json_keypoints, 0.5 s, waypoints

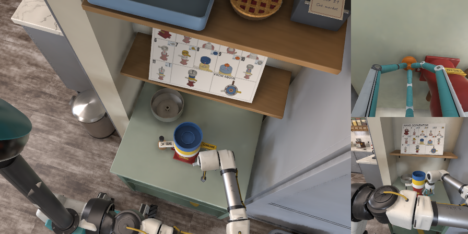R 462 -435 30, 24 1 -97, 45 88 12, 12, tips 0 -14 198, 10 6 198, -10 6 198. Base. Camera 84 -379 1474, 37 9 -93, 23 -97 0
{"arm": {"points": [432.6, -436.4, 146.1, 454.7, -449.3, 27.8, 469.2, -421.1, 31.7], "thumb": [0.0, -13.9, 198.2], "index": [9.9, 5.7, 197.9], "middle": [-10.0, 6.2, 197.8]}, "base": [0.0, 0.0, 0.000]}

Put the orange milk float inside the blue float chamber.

{"arm": {"points": [409.4, -439.4, 148.2, 405.8, -452.5, 28.0, 420.0, -425.7, 28.5], "thumb": [0.0, -12.5, 197.7], "index": [9.0, 4.8, 197.9], "middle": [-9.8, 5.1, 197.8]}, "base": [0.0, 0.2, 0.000]}
